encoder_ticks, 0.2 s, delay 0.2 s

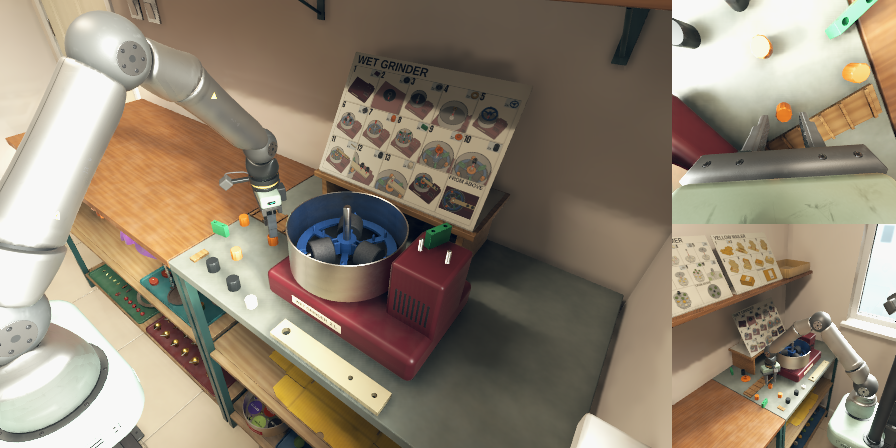R joints -6 38 2 101 -2 41 39, 567 69 894, 0 0 -100, 50 87 0, 43. Torso joints 537. Base. Camera 64 -556 1494, 62 50 -60, 63 -78 0
1982,2482,2073,3192,2021,2518,2492,43,537,0,0,2048

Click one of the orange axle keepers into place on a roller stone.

1982,2507,2072,3192,2021,2492,2490,43,537,0,0,2048
